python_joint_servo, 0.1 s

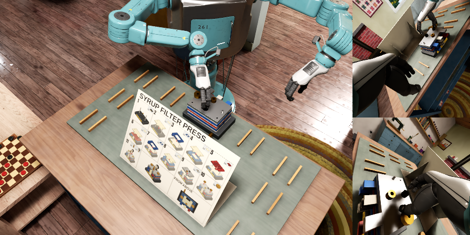R joints 114 32 -106 122 43 -80 100, 550 -97 136, 21 0 -98, 98 -2 21, 52, tips 18 13 124, 24 80 125, 7 81 125. L joints 104 42 -74 71 107 -76 -37, 620 219 210, 0 0 -100, -41 91 0, 34, tips 15 -22 124, 21 -71 125, 4 -71 125. Torso joints 205. Base. Camera 1297 -248 1012, -61 3 -79, 10 99 -3
right.servo_j([1.996, 0.567, -1.855, 2.123, 0.747, -1.398, 1.737])
right.gripper.move(0.052)
right.move_thumb(0.018, 0.013, 0.124)
right.move_index(0.024, 0.080, 0.125)
right.move_middle(0.007, 0.081, 0.125)
left.servo_j([1.808, 0.737, -1.297, 1.244, 1.871, -1.322, -0.642])
left.gripper.move(0.034)
left.move_thumb(0.015, -0.022, 0.124)
left.move_index(0.021, -0.071, 0.125)
left.move_middle(0.004, -0.071, 0.125)
torso.move(0.205)
base.move(0.000, 0.000, 0.000)

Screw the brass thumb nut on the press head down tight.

right.servo_j([1.994, 0.621, -1.861, 2.119, 0.736, -1.359, 1.696])
right.gripper.move(0.049)
right.move_thumb(0.015, 0.016, 0.124)
left.servo_j([1.809, 0.737, -1.297, 1.246, 1.870, -1.322, -0.640])
